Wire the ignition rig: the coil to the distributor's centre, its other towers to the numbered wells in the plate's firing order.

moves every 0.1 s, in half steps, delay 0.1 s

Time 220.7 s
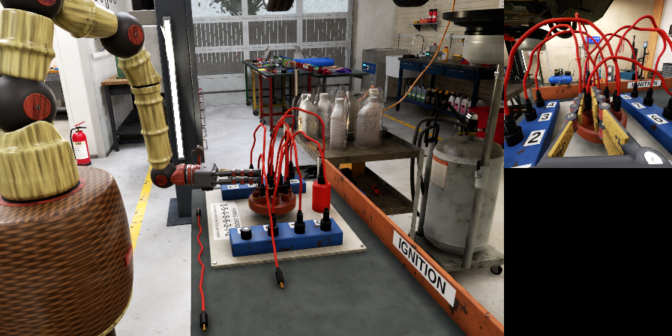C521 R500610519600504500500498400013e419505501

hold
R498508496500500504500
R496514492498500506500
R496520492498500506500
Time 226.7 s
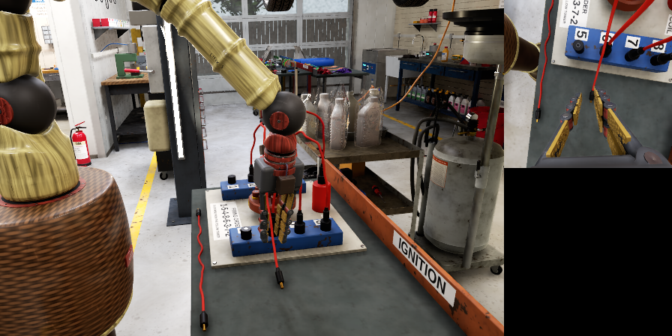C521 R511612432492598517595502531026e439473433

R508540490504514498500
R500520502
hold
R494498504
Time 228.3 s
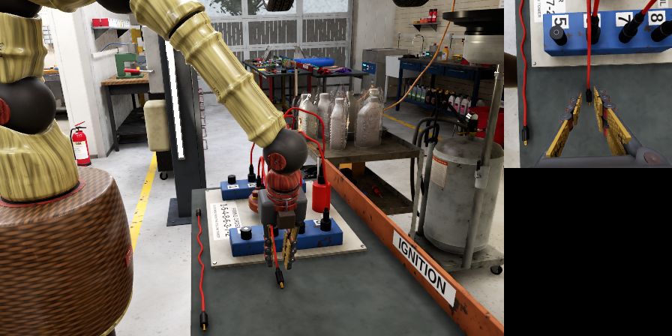C521 R513628430495597524599501517026e446484429

R496534510
R494526508
R496512504
hold
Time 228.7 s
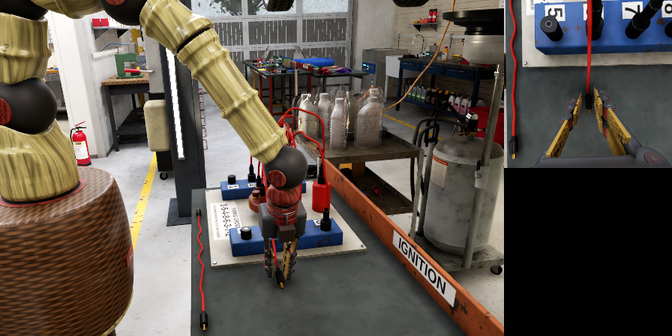C521 R513634432495597525598500517026e448487429

hold
R498496500500500500474
hold
hold
R498498500
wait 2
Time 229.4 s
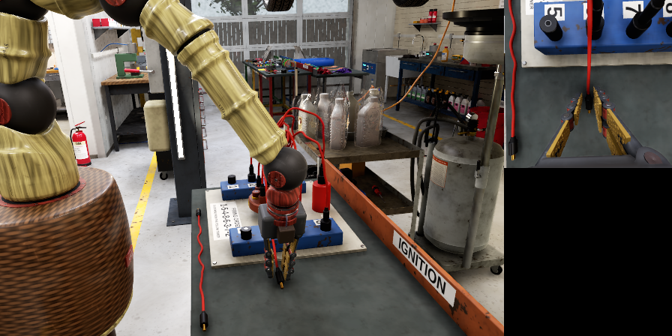C521 R513634432495597525598500517021e449487429

hold
hold
hold
hold
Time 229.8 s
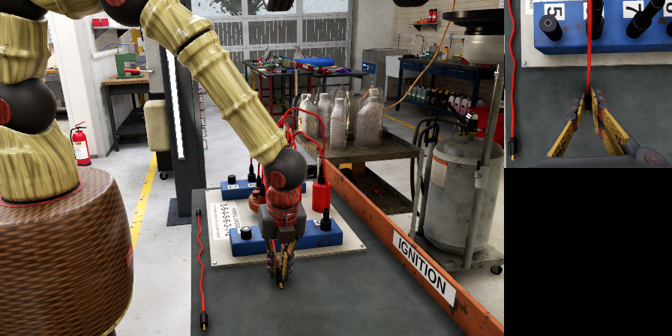C521 R513634432495597525598500517014e449487429

hold
hold
hold
hold
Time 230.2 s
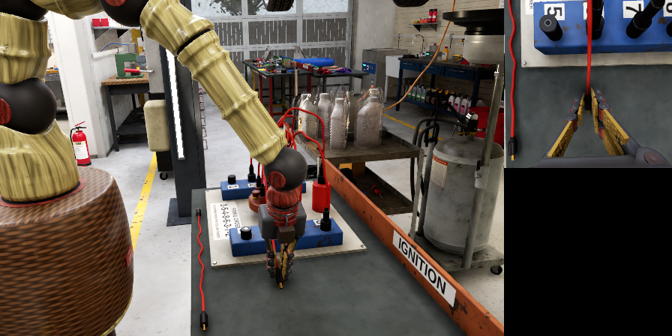C521 R513634432495597525598500517014e449487429

R498482500
R498466498502500500500
R494438496508504498500
R486422497516506499500
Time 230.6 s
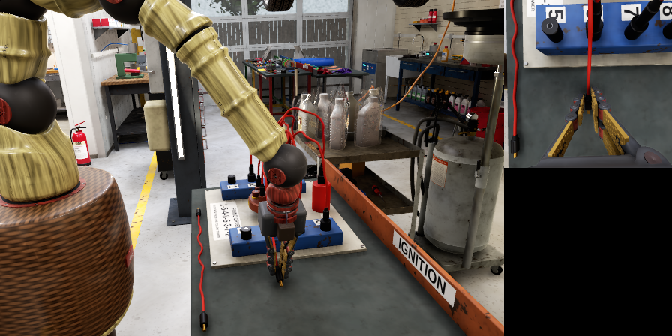C521 R513630432495597526599500517013e446483428

R474420503528512497500
R459434512538516496500
R455450520546518494500
R459460526548518494500
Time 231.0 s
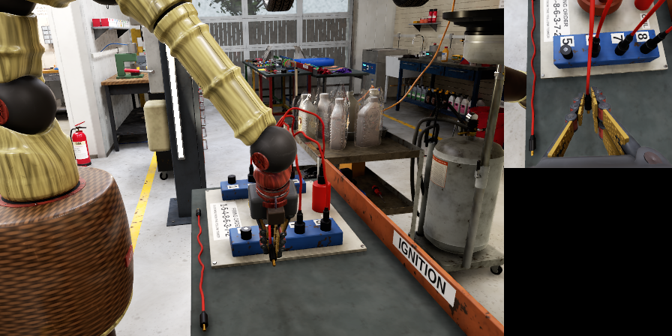C521 R508617432500591541599496509013e439477425

R465468528548518496500
R464474530548520496500
R466474530548520494500
R466474532548520494500
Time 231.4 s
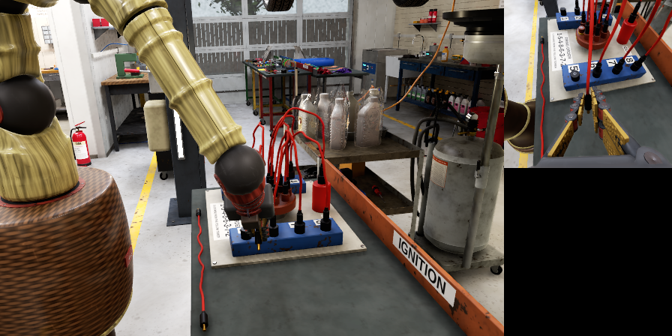C521 R501611438510574567600492494013e434478419

R466474532548518494500
R468478534548518494500
R470482537546520494500
R474490543546520494500
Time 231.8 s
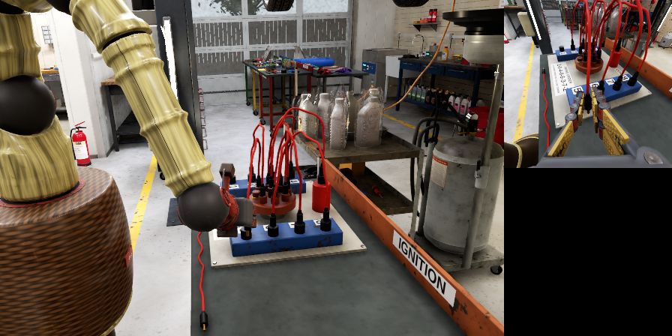C521 R494606444522548585597493479013e432483413

R485504553540516494500
R497518558532514496500
R505522552520508499500
R506520538510504498500
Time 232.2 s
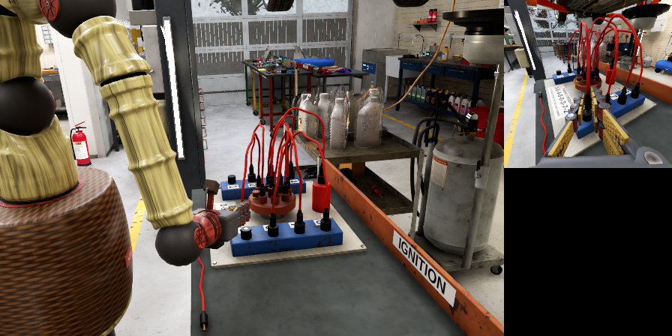C521 R492607455535521591594498465013e436496411

R505508520
R500502508500502500500
hold
hold
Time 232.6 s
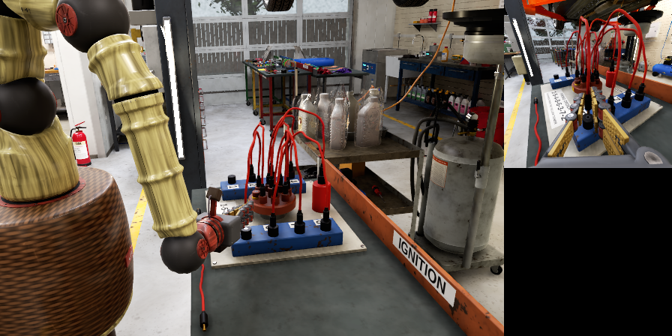C521 R493610459536519591593498464013e437498412

hold
R498504502502500498500
R496510502e516518491
R494514502e523516487
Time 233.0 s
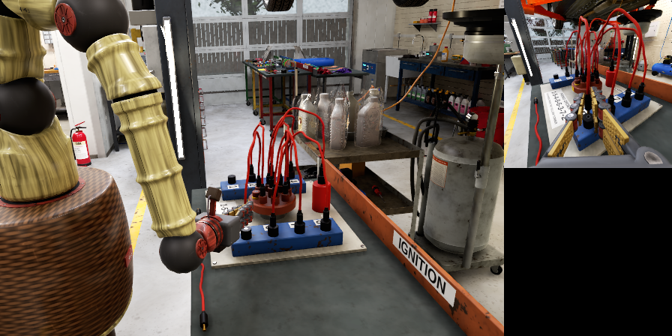C521 R493610459536518592593498464013e438499411

R498510500
R498510500
R498510502
R496508502
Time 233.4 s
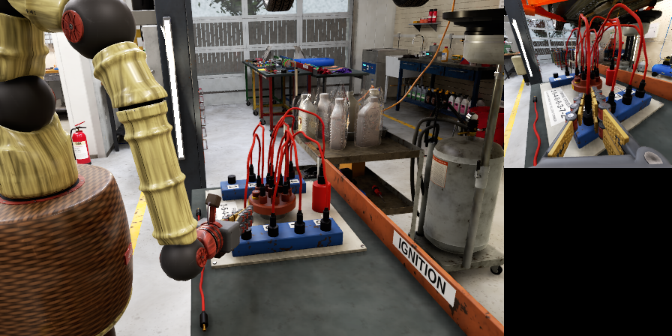C521 R493613458536518592593498464013e441501410

hold
hold
R496506504496500502500
R496510504494500502500
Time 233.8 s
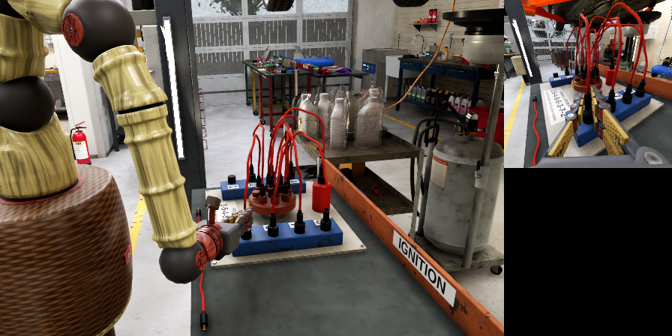C521 R493613458536517592593498464013e441502409

R494514506492500504500
R494516506
R494518506494500504500
R494522506494500504500
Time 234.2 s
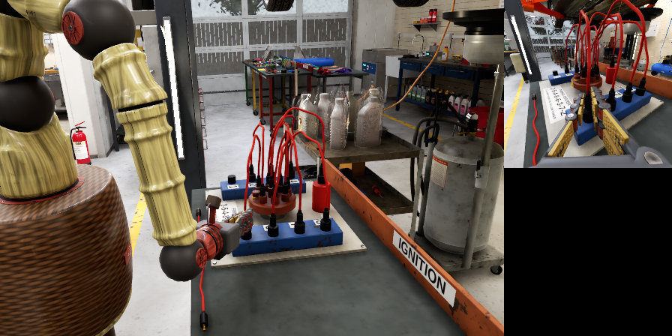C521 R493615458536519591593497464013e441501410

R494524508492500506500
R492526508
hold
R492518506
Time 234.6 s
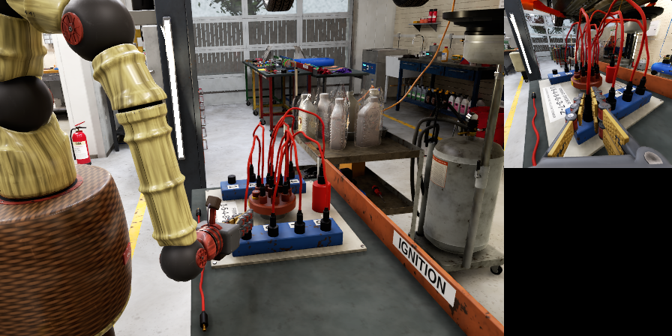C521 R493616459536521591593497464013e441502410

R494510504500498502500
R494502500504498500500
R496498500504500500500
R496496500502500500500
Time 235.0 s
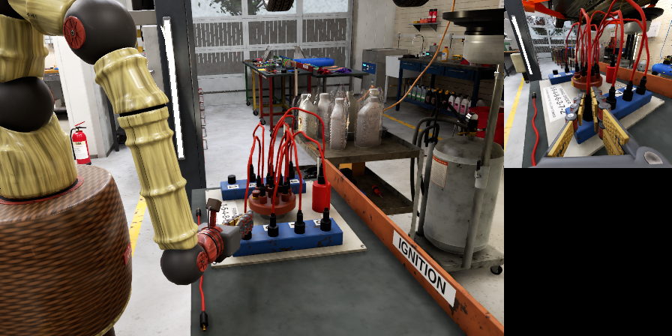C521 R493616458536518592593497464013e442503409

hold
hold
hold
hold
R496496500500500500510
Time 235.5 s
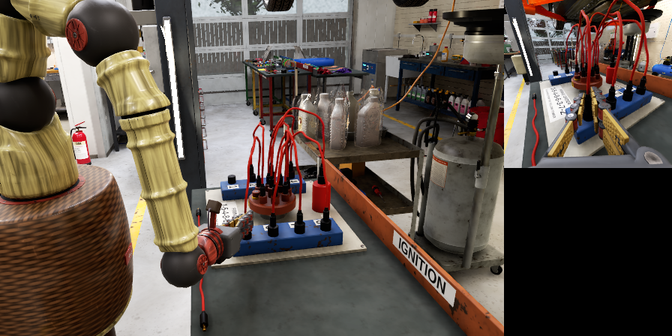C521 R493616458536518592593498464013e441503409

R498496500500500500509
hold
R496496500
R493490488
R485480475498500500500
R472466461490498494500
R458454450479494487500
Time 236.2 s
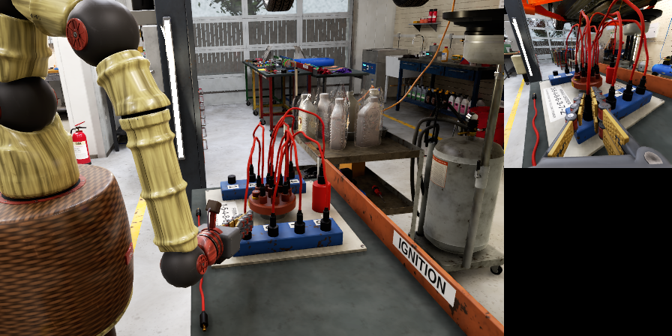C521 R493616458536518592593498464015e441503408

R461466474467482478500
R472480507457468472504
R476492533456456468500
R474496547457450470500
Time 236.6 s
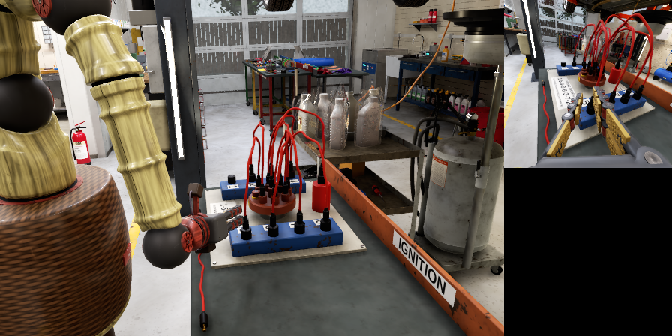C521 R485609452530531590595478476022e433490410

R469498551461446470500
R467498550465444470500
R467498550468440468500
R469498553470440468500
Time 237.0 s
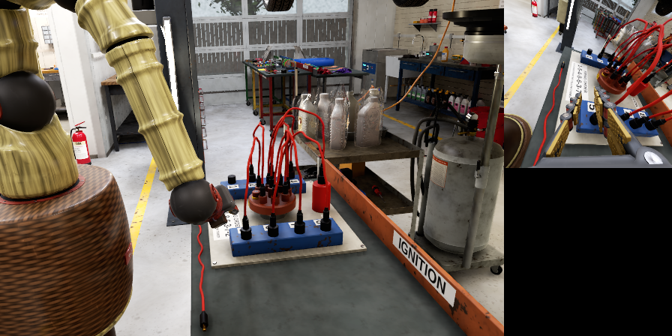C521 R480609461507552585588457519026e430480421

R471498553474438469500
R471500555475438469500
R471500555478436467500
R469500555480434465500
